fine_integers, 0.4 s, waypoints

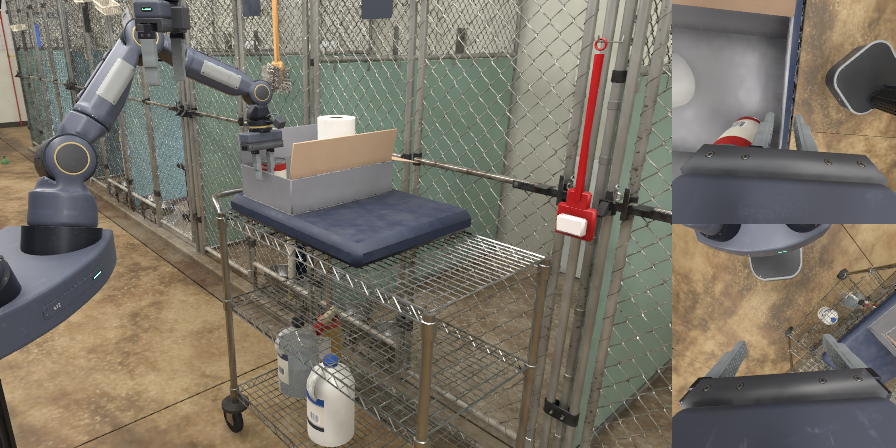R 374 52 1314, 0 0 -100, 0 100 0, 110. L 429 537 1018, 7 -8 -99, -71 -71 0, 28. Camera 758 -886 1371, -9 94 -33, 100 9 0
37368,5178,131369,9,-31396,30,11000,42947,53724,101816,28575,-11861,1500,2809

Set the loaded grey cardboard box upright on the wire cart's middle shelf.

37366,5157,131370,8,-31407,12,11000,43193,53457,98527,28554,-11889,1492,2209
